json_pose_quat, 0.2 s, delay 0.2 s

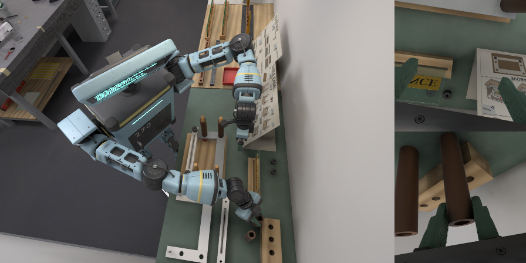R 732 26 124, 64 6 -77, -10 100 0, 31. L 458 242 212, 0 0 -100, -51 86 0, 110. Base. Camera 703 -197 1084, -42 32 -85, 72 69 -9
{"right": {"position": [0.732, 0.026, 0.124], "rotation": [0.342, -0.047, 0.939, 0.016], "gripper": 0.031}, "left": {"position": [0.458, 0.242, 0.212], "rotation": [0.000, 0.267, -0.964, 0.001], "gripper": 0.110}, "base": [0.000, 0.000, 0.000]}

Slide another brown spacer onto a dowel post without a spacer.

{"right": {"position": [0.718, 0.027, 0.170], "rotation": [0.342, -0.050, 0.938, 0.017], "gripper": 0.000}}
